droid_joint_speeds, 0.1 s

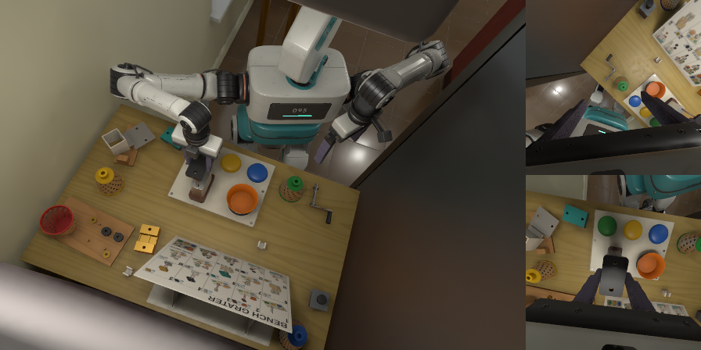R joints 153 69 -116 116 -56 111 72, 311 -330 215, 0 0 -100, 41 91 0, 54. L joints 158 13 -116 77 -26 104 -94, 340 60 359, 0 0 -100, 50 -87 0, 128. Torso joints 330. Base. Camera 769 -301 1171, -39 16 -91, 9 99 13

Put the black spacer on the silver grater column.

[-0.03, 0.04, -0.01, 0.06, -0.04, -0.03, 0.01, 0.67, 0.00, 0.00, 0.00, 0.00, 0.00, 0.00, 0.00, 0.00, 0.000, 0.000, 0.000, 0.00]
